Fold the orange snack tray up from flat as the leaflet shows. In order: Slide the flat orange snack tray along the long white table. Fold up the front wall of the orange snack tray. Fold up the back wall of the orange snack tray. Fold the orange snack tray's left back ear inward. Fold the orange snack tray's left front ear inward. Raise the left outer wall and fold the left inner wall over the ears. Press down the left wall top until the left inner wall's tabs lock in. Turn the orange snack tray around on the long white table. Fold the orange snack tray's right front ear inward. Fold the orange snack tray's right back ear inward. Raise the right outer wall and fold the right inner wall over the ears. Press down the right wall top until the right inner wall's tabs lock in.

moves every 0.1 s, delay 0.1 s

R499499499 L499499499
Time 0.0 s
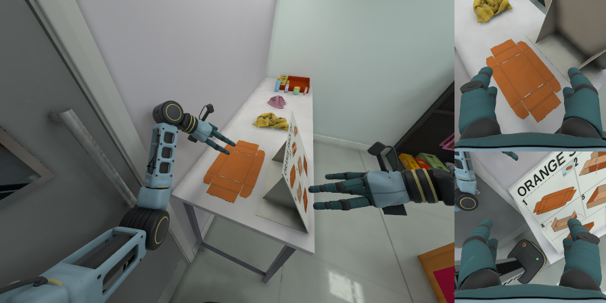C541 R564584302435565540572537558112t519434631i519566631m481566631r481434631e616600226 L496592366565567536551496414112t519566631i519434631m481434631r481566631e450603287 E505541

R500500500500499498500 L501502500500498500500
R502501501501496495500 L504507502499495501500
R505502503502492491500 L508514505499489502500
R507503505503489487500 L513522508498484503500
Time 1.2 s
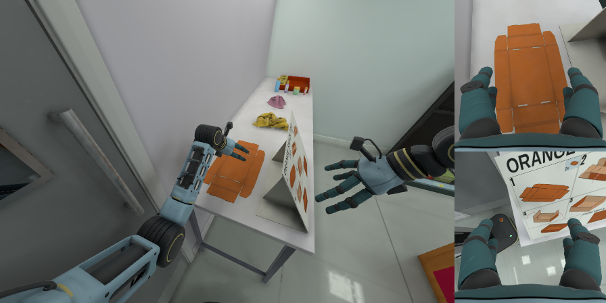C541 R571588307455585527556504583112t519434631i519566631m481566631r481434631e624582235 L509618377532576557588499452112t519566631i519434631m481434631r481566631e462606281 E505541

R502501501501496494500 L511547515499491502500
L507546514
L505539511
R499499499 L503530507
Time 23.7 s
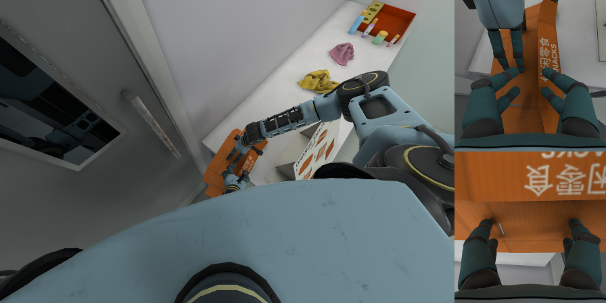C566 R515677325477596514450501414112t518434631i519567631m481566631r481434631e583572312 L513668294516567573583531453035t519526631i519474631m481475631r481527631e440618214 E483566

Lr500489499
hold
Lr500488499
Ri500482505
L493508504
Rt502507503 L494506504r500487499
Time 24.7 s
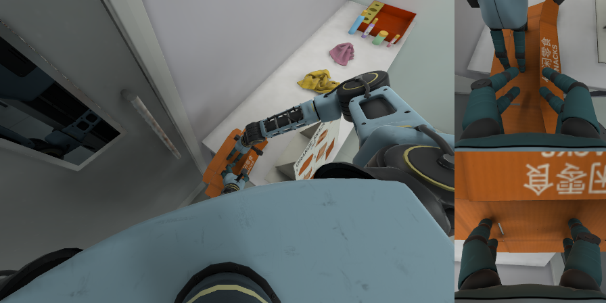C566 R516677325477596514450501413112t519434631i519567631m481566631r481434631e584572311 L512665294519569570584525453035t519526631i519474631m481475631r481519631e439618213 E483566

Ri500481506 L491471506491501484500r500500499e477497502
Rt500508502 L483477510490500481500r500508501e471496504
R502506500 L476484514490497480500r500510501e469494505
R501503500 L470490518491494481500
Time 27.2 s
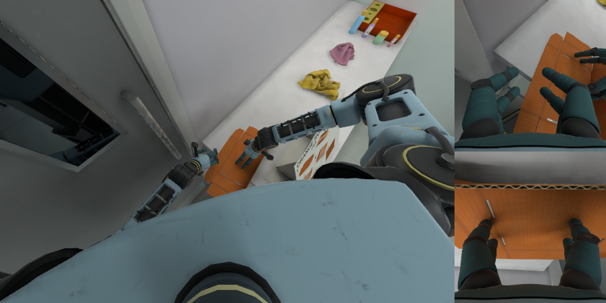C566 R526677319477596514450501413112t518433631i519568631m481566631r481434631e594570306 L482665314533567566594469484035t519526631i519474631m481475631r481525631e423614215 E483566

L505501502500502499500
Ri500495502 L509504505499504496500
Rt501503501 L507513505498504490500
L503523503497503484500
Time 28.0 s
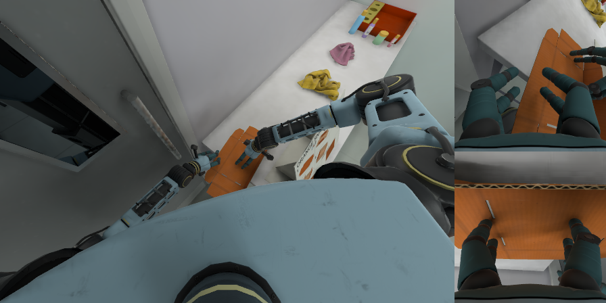C566 R526677319477596514450501413112t519433631i519567630m481566631r481434631e594570306 L486675315550561562584449482035t519526631i519474631m481475631r481525631e419613222 E483566

Rt501504501i500493502 L515501490500500501500
Rt501504501 L514492492501501507500
Ri500493503 L511487494503502514500
Ri500492503 L509486494504504518500e516505488
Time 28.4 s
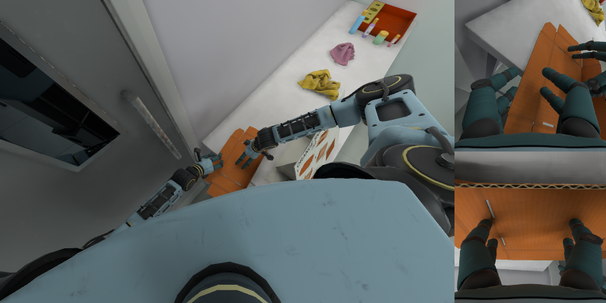C566 R526677319477596514450501413112t519433630i519568630m481566631r481434631e594571306 L490675312547562562586453481035t519526631i519474631m481470631r481525631e424615218 E483566

Rt501504502 L509483493504508517500m500505499
Ri500491504 L510480491504511513500m500507499
L514478486502514508500m500508499
Rt501504502i500490504 L519478481501516503500m500509499
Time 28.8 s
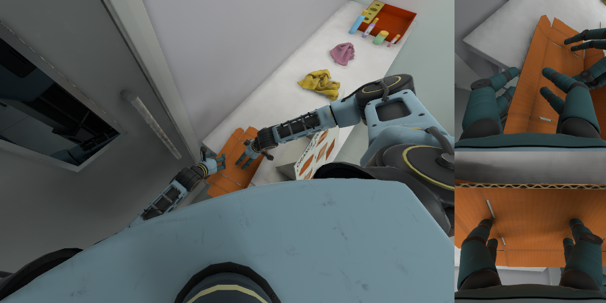C566 R526677318477596514451501413112t519434631i519568630m481566631r481434631e594571306 L493669310544567560590468470035t519526631i519474631m481470632r481525631e424615217 E483566

L524483478500517500500m500510498
Ri500489504 L527490476499517499500m500510498
L528497478499514499500m500511498
Ri500488505 L526503481499510499500
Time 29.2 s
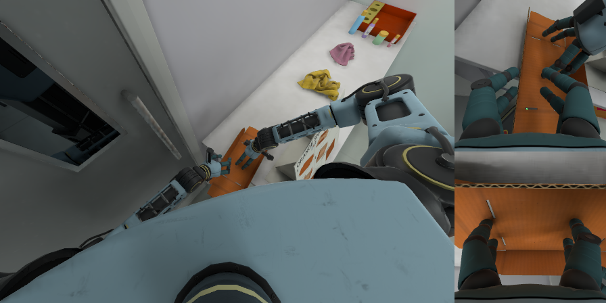C566 R526677318478596514451501413112t519434631i519568630m481566631r481434631e594571306 L501665303553567552583469455035t519526631i519474631m481473631r481525631e420613220 E483566

L522508484499506499500m500509498
L518511487
Ri500487505 L514512490
L510512493
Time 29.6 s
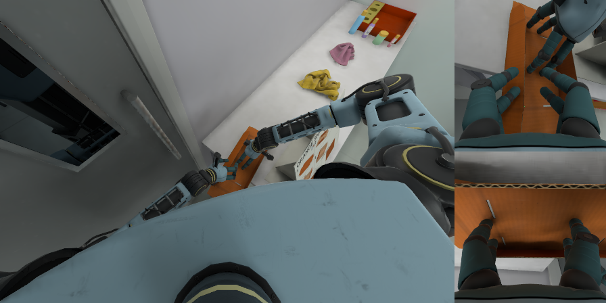C566 R526677318477596514451501413112t519434631i519568631m481566631r481434631e594570306 L507667299556567549581468450035t519526631i519474631m481475631r481525631e422614220 E483566

Ri500486504
hold
Ri500486504 Lm500509499
L504507497
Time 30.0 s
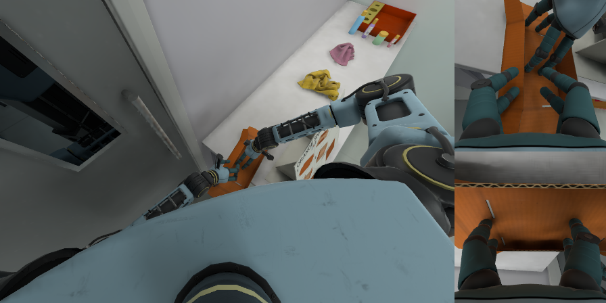C566 R527677318478597513451501413112t519433631i519567630m481566631r481434631e594570306 L508668299556567549581470450035t519526631i519474631m481474630r481525631e424615220 E483566

Rt501505501i500485505
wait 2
L503505497m500510499
Ri500484505 L501498499499500500500m500510500e497499502
Rt501505502 L499488500501500503500e496499501
L497474502504500507500e498499498
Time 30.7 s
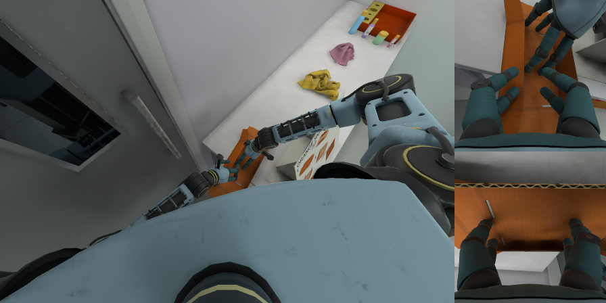C566 R526677318477596513451500413112t519434630i519568630m481566631r481434631e594570306 L507668298555567549581470450035t519526631i519474631m481474631r481525631e423615220 E483566

L494463504507499511500e500500496
Ri500483505 L488468507508496514500
R501507502t501506503 L481480511509491514500m500497500
R503507509 L470492516509485512500m500493500
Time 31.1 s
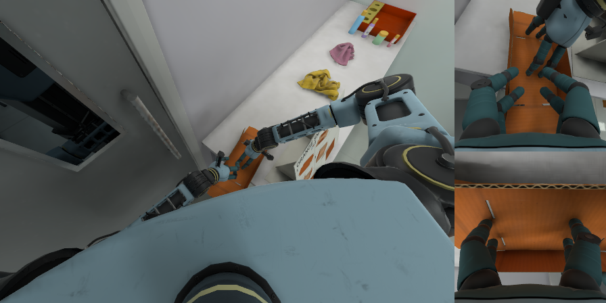C566 R526677319477596513451500413112t518433630i519567630m481566631r481434631e593570306 L505658300546570555585484449035t519526631i519474631m481483631r481525631e424615218 E483566

R504507519503500500500i500482506 L459500521508480509500m500492500
R506507530 L451506525507477507500m500494500
R508508538502499500500e493499504 L447509527507476505500e508501486
R509508544i500481506e492499505 L449510526506477503500
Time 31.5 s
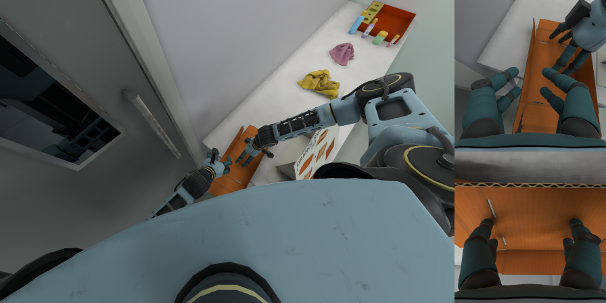C566 R527677324477596514451502413112t519435632i519568630m481566631r481434631e592569308 L492658307527568568594496467035t519526631i519474631m481475631r481525631e426616213 E483566

R509508547502499500500t501504501i500480506e490499506 L455509524505480502500
R509508545t501503501i500479506e490503505 L465508519503484501500
R508507540i500478506e494504502 L475506514502489501500
R506507526502499501500e496507500 L486504508501493501500
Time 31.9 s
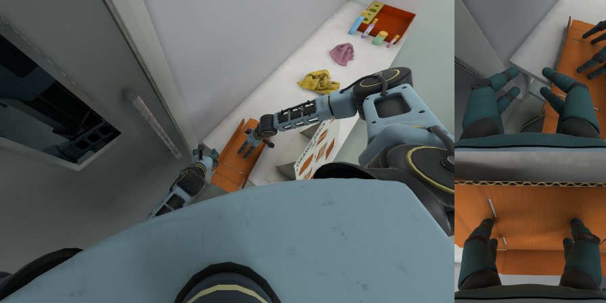C566 R530677337478596514452502412112t519435632i519569630m481566631r481434631e590568310 L478660314511565575599499487035t519526631i519474631m481475631r481525631e428616212 E483566

R503508512t500502501i500477506e499507498
R502508503502499500500 L498501502
Ri500477506
Ri500477506
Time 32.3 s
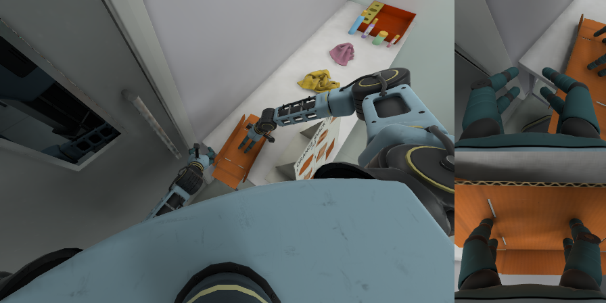C566 R530677340477596514452501412112t519434631i519567631m481566631r481434631e590569309 L475661315507564576600500491035t519526631i519474631m481475631r481525631e429616211 E483566

Rt499503501i500477506
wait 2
Ri500476506
Rt500503501
L501501502
hold
Rt500503501i500476506
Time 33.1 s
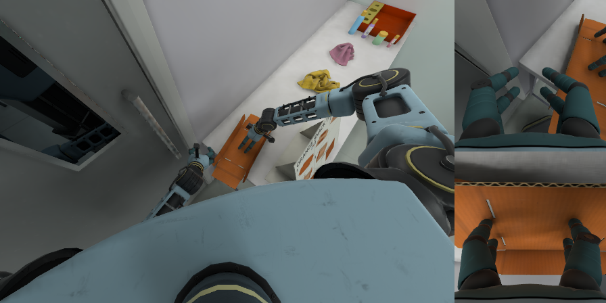C566 R530677340477596513452501412112t519434631i519567631m481566631r481434631e590569309 L475661315507564576600500491035t519526631i519474631m481475631r481525631e429616211 E483566

hold
hold
Ri500475506 L499509501
L499518501500501500500
Rt500504501 L501526502
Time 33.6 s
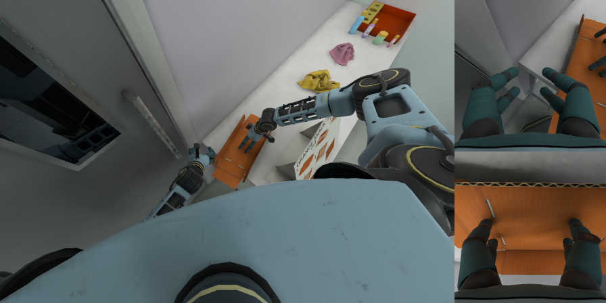C566 R530677340477596513452500412112t519434631i519567631m481566631r481434631e590569309 L475662316507564576600500491035t519526631i519474631m481475631r481525631e429616211 E483566

L504527501
L513518493
L521506484e513502490
L531496482e517502489
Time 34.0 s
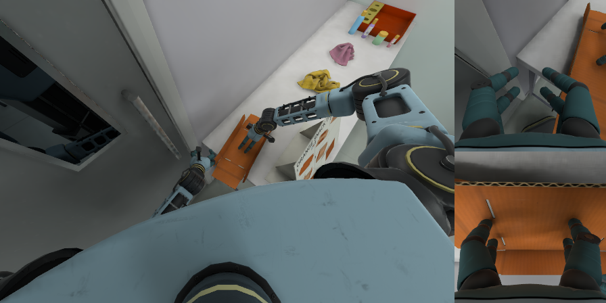C566 R530677340477596513452500412112t519434630i519567631m481566631r481434631e590569309 L477669315507564576600500490035t519526631i519474631m481475631r481525631e433617210 E483566

Ri500474506 L537493485e522502492
L539494497e527503503
L537498510e529503513
Rt500504502 L533501521r500501501e529503523
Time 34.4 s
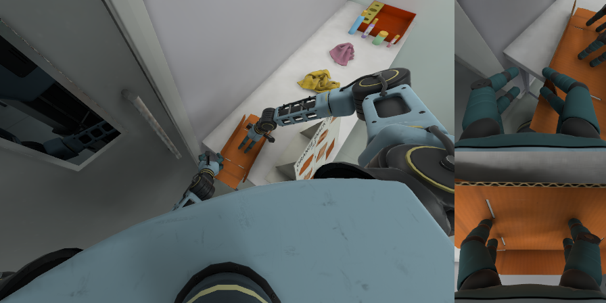C566 R530677340477596513452500412112t519434630i519567631m481566631r481434631e590569309 L488667311507564576600500490035t519526631i519474631m481475631r481525631e441617210 E483566

L528504529e526502529
L522505532
L517505533
L509504531r500502500
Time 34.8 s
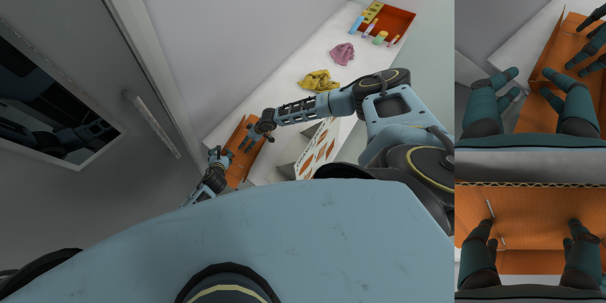C566 R530677340477596513452500412112t519434631i519566631m481566631r481434631e590569309 L497669319507564576600500491035t519526631i519474631m481475631r481525631e448618219 E483566

L502504528
Rt500505502 L497505523
Ri500474506 L495505516
L498503505
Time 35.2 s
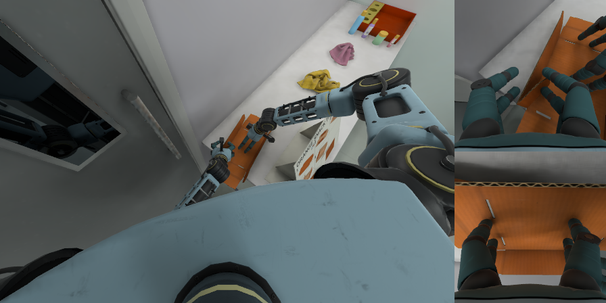C566 R530677340477596513452500412112t519434631i519566631m481566631r481434631e590569309 L498670328507564576600500490035t519526631i519474631m481475631r481526631e451617226 E483566

L503499494
L508496483r500499500e499501487
Ri500473507 L510492477
L507488477
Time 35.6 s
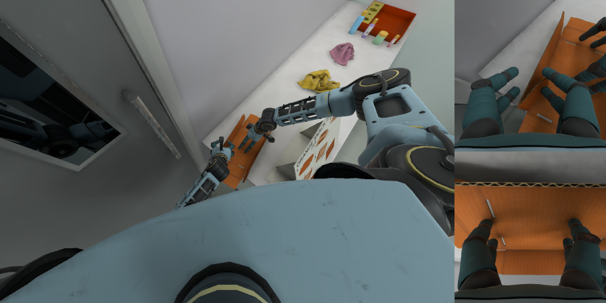C566 R530677340477596513452500412112t518434631i519567631m481566631r481434631e590569309 L498670326507564576600500490035t519526631i519474631m481475631r481527631e450617223 E483566

L502481482
L496474486
Ri500473506 L493469488
L500476484500503500500m500501500e489501486
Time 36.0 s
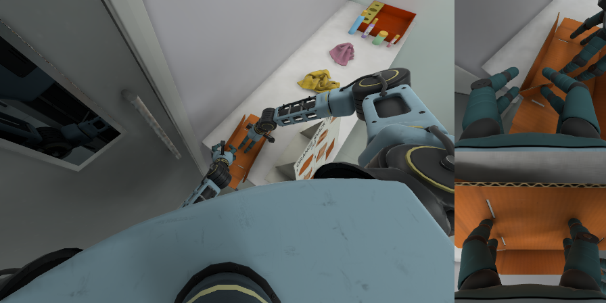C566 R530677340477596513452500412112t518434631i519567631m481566631r481434631e590569309 L499663320508564576600500490035t519526631i519474631m481474631r481526631e448618217 E483566

L511487476500506500500e491500485
Ri500473506 L527497466500510500500e494499483
L539502459500514500500e498499481
L548505454500516500500e501498482
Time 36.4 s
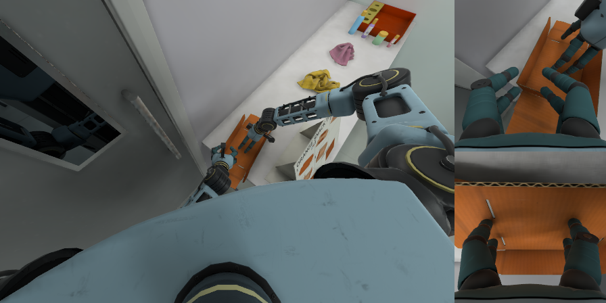C566 R530677340477596513452500412112t518434631i519566631m481566631r481434631e590569309 L503659311513564575599500483035t519526631i519474631m481475631r481526631e446618212 E483566

L552506453500517500500e503498484
L553506453500518500500e505498487
Ri500472505 L553506455500518500500e506498490
L549505459500516499500e507499493
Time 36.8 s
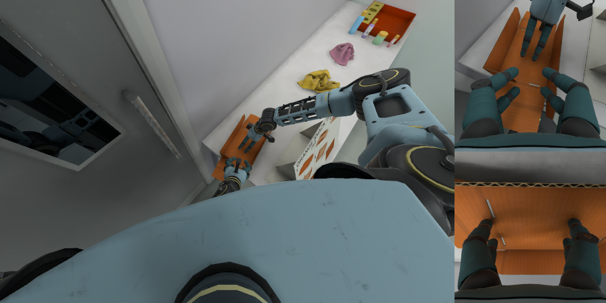C566 R530677340477596513452500412112t518434631i519566631m481566631r481434631e590569309 L519660296526564572594500465035t519526631i519474631m481475631r481526631e448617207 E483566

L543504465500514499500
L532504474499511500500
L522503482499508500500
L512502491
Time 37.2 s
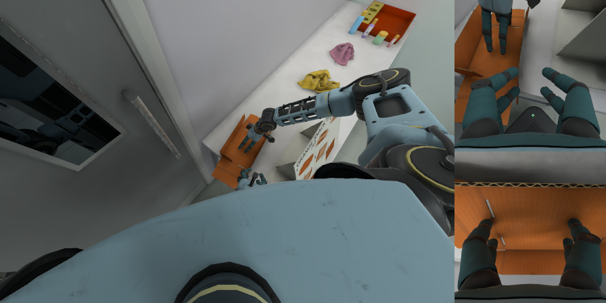C566 R530677340477596513452500412112t518434631i519566631m481566631r481434631e590569309 L533662284537564567587500451035t519526631i519474631m481475631r481526631e450617206 E483566

hold
hold
Ri500473506 L501500501
hold
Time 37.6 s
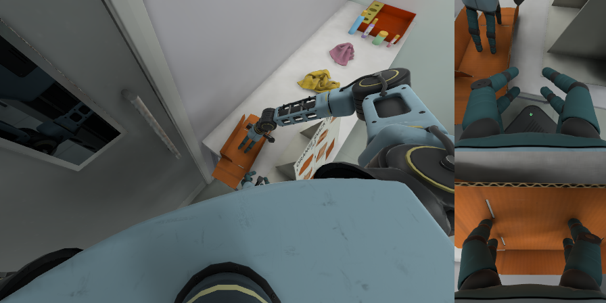C566 R530677340477596513452500412112t518434631i519566631m481566631r481434631e590569309 L535662283539564566586500450035t519526631i519474631m481475631r481526631e450617206 E483566

Rt500506502
hold
Le495501507
Ri500472507 Le490503514
L500502501e489503518
L500506501e493502512
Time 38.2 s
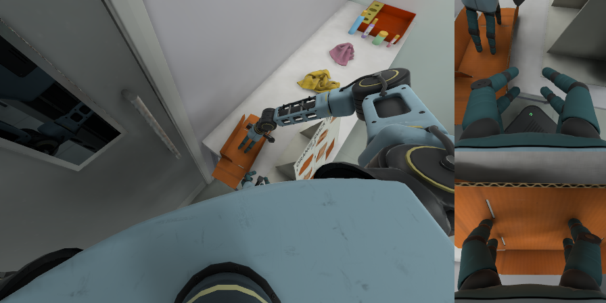C566 R530677340477596513452500412112t518434631i519566631m481566631r481434631e590569309 L535662283539564566586500450035t519526631i519474631m481475631r481526631e448617209 E483566

L501512502e500501506
L502523504
Rt501505502 L500528506
L489520508
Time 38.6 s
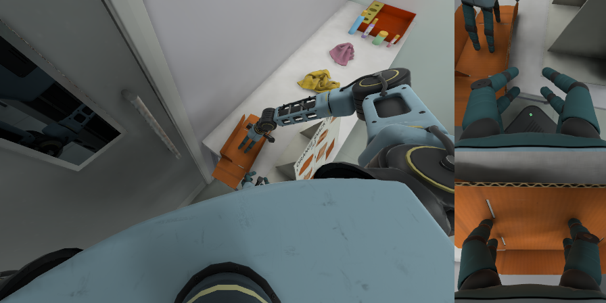C566 R530677340477596513452500412112t518434631i519566631m481566631r481434631e590569309 L535666284539564566586500450035t519526631i519474631m481475631r481526631e449618211 E483566

L478506511
L470496516
L468492522
L477493530e481501519
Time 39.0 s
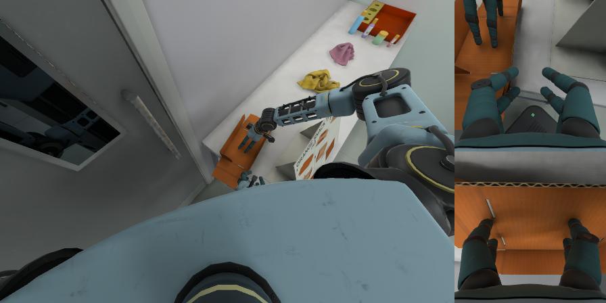C566 R530677340477596513452500412112t519434631i519566631m481566631r481434631e590569309 L529668287539564566586500450035t519526631i519474631m481475631r481526631e443618212 E483566

Ri500472506 L488496537
Rt500505502 L500500540
L509503540m500499501
L516505536
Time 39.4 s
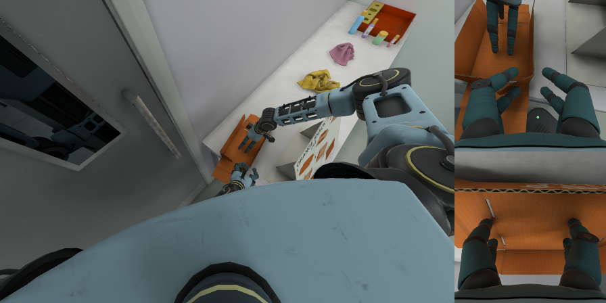C566 R530677340477596513452500412112t519434631i519566631m481566631r481434631e590569309 L525667298539564566586500450035t519526631i519474631m481475631r481526631e443618221 E483566

L520505531
L522505524m500499500
L522505517e522495519
Ri500472505 L521505510e518495516
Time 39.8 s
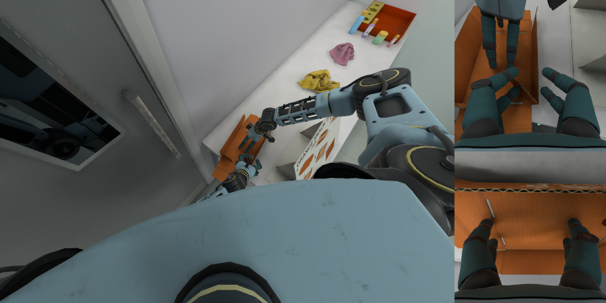C566 R530677340477596513452500412112t519434631i519566631m481566631r481434631e590569309 L531669308539564566586500450035t519526631i519474631m481474632r481526631e451617228 E483566

L517505505e513496512
L508503502e507498505
L497501501e498500498
L483498501m500501500
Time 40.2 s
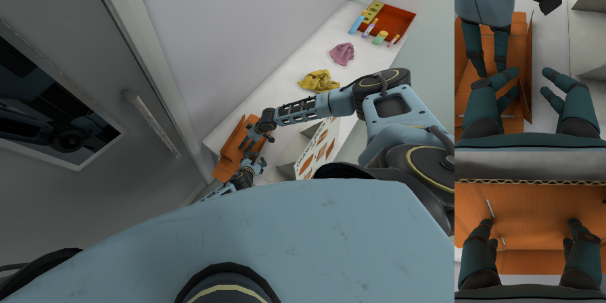C566 R530677340477596513452500412112t519434631i519566631m481566631r481434631e590569309 L536670309538564566586500450035t519526631i519474631m481474631r481526631e454616230 E483566

Rt500505501 L473495501
L472492499
L476487496
L485479492
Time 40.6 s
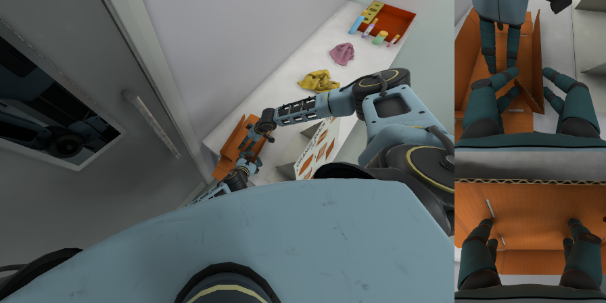C566 R530677340477596513452500412112t519434631i519566631m481566631r481434631e590569309 L528668309539564566586500450035t519526631i519474631m481474631r481527631e447617228 E483566

Ri500471506 L492472489
L497473490r500498499e489501494
Rt500505502 L500478493
L500487496
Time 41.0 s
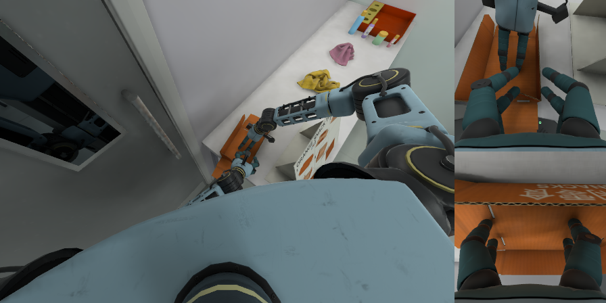C566 R530677340477596513452500412112t519434630i519566631m481566631r481434631e590569309 L525660306539564566586500450035t519526631i519474631m481474631r481526631e443618225 E483566

Ri500471507
Rt500506503
hold
hold
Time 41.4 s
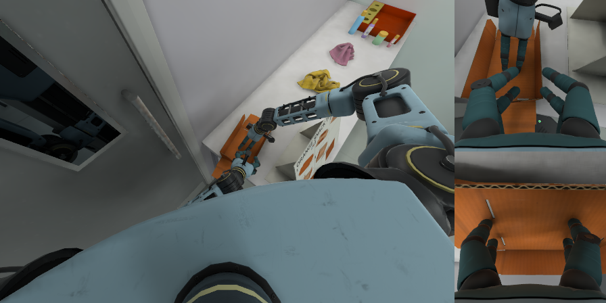C566 R530677340477596513452500412112t518434631i519566631m481566631r481434631e590569309 L525658305539564566586500450035t519526631i519474631m481474631r481525631e442618225 E483566

R502506503t500506502i500474506m500499500r500501500
R502497503503501499500t500513500i500481501m500488500r500512500 L499501500501502501500
R502486503503503499500t500512500i500486500 L497501498502504503500
R500477502502506499500t500510500i500489500m500489500r500511500 L494500495504507507500
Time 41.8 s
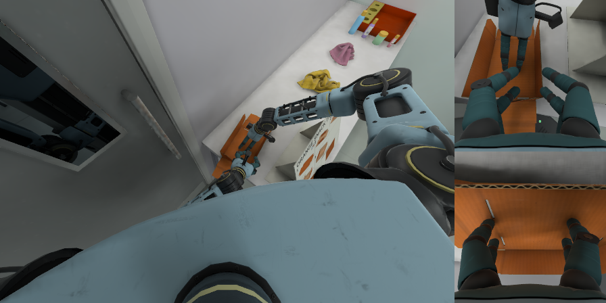C566 R531676340478596514451501413096t518444632i519556633m481558632r481442632e591568308 L525658304539564566585501448035t519526631i519474631m481474631r481525631e441617224 E483566

R498471500500508499500t500509499i500492498m500490499r500510499 L490500492506510510500
R495470495496512499500t500510499i500491499m500489499r500511499 L486500489507513513500
R492473492492515498500t500510500i500490500m500489500r500511500 L484500487508514515500
R490477491489517498500t500511500i500488500m500488500r500512500 L483501487509515516500
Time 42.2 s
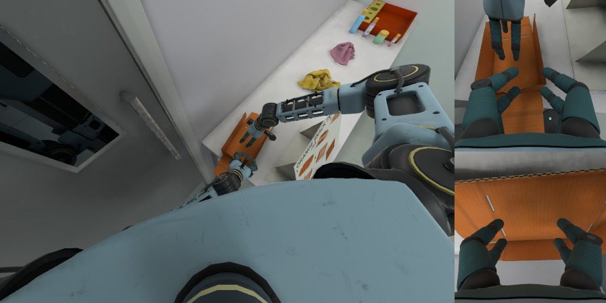C566 R529667339480597514441499419075t518455631i519546631m481546631r481454631e594565307 L521658302539565566577516439035t519526631i519474631m481474631r481525631e435617225 E483566

R489480491486519497500t500506500m500491500r500509500 L483501488509516516500
R489483490485519497500t500516498i500475497m500475497r500525497 L483501488509517516500e474493509
R489486489484519497500t500502500i500497500m500497500r500503500 L483501487509517516500e474492509
R489489489484519497500t500512498i500483497m500483497r500517497 L483501486509516516500e475492508
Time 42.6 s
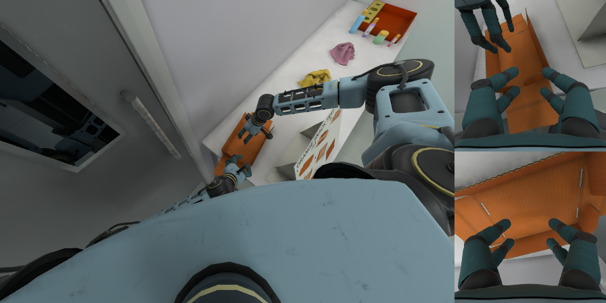C566 R527661336485599502426490434045t518467630i519529631m481529630r481471630e592563308 L516658298539565565561535429035t519526631i519474631m481474631r481525631e427615227 E483566

R491491490484519497500t500496501i500508501m500508501r500492501 L483501486509516516500
R492494491484519497500 L483502487509516516500
R494496492485518497500i500510501 L483503487508516516500
R495499493485519496500t500497500 L483505487508516516500
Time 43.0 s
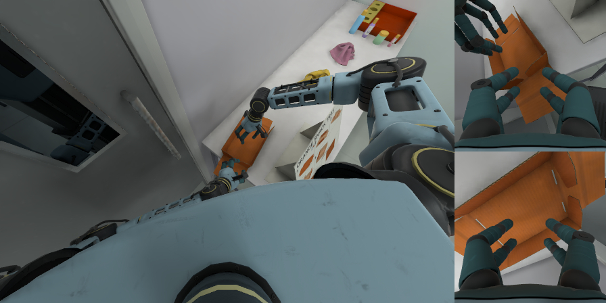C566 R524659333487598488413483453054t518464631i519535631m481535631r481465631e589564310 L511659294539565565540551424035t519526631i519474631m481474631r481525631e420612228 E483566

R496500494485519496500 L483505487509516516500
R497501495485520496500e487506505 L483506487509516517500
R497501495485520497500e489505504 L483507487509516517500
R498501496485520497500 L483508487509516517500
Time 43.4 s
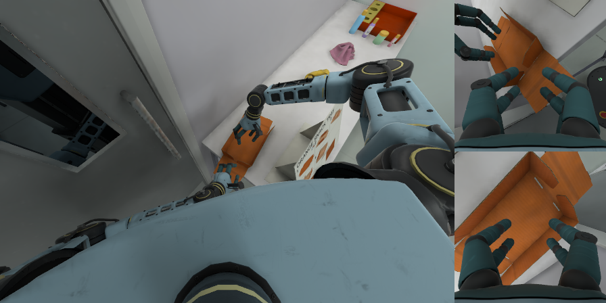C566 R523659331487596474405481477057t518463631i519537631m481536631r481464631e586565312 L506661290538566564516564425035t519526631i519474631m481474631r481525631e414610229 E483566

R498501496485520497500 L483509487509516516500
R499502496485521496500 L483509487509516516500
R499502496485521496500 L484509487509516516500
R499502496485520496500 L484509488508516516500e486490506
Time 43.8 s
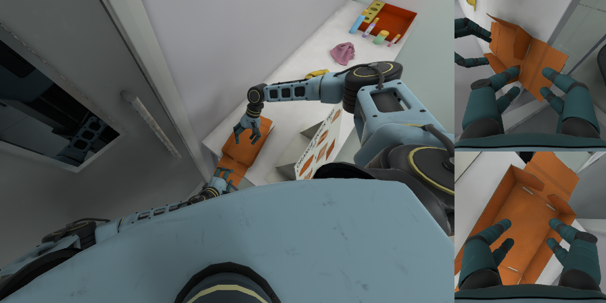C566 R523660330484591461401483502057t518463631i519537631m481536631r481464631e583568312 L501663286538566564490572431035t519526631i519474631m481474631r481525631e409607230 E483566

R499503496486520497500 L485508489508515515500e488491506
R499504496486520497500 L488507491506512512500e490492505
R499504496486520497500 L491506492505509509500
R500504496486520497500 L494504494503506506500
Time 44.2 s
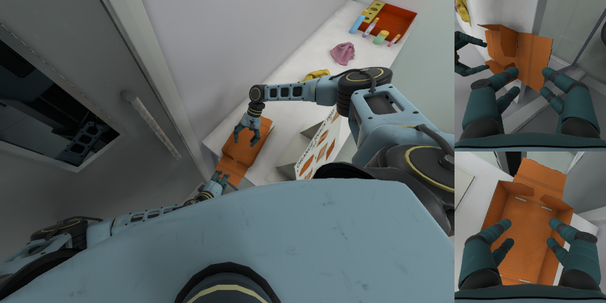C566 R522661329477584452404489526057t518463631i519537631m481536631r481464631e581571312 L496666283538567564470574440035t519526631i519474631m481474631r481525631e406604231 E483566

R500505496487518497500
R500506497489516497500 L499501498501502502500
R500507497491513497500
R500507497493510498500
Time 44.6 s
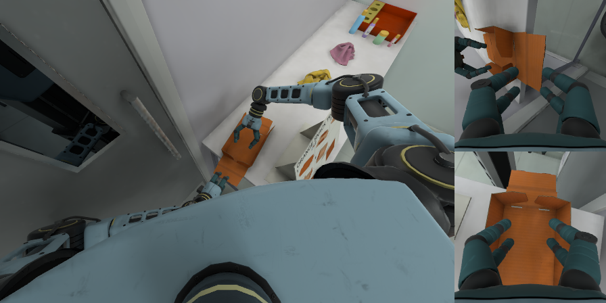C566 R522663328470578445411497546057t518463631i519537631m481536631r481464631e580574311 L496667283537567564466574442035t519526631i519474631m481474631r481525631e405604231 E483566

R500509498495507499500
R500516498497505499500
R500524499
R500529498
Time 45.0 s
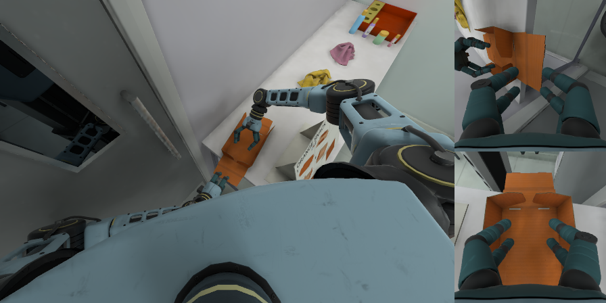C566 R522667328467576444414500550057t518463631i519537631m481536631r481464631e577578310 L496667283537567564466574442035t519526631i519474631m481474631r481525631e405604231 E483566

R500529499
R500524499
R500518498
R500511498
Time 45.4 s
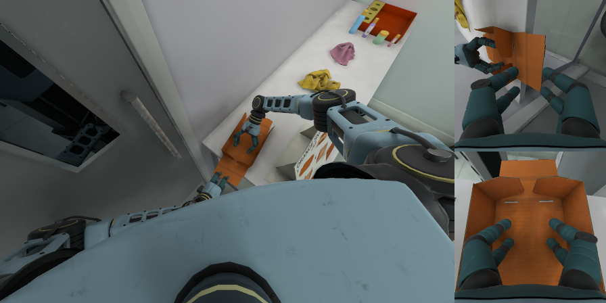C566 R522674328467576444414500551057t518463631i519537631m481535631r481463631e572583309 L496667283537567564466574442035t519526631i519474631m481474631r481525631e405604231 E483566

Rm500502500
hold
Rm500502501 L500500502
Rm500503501
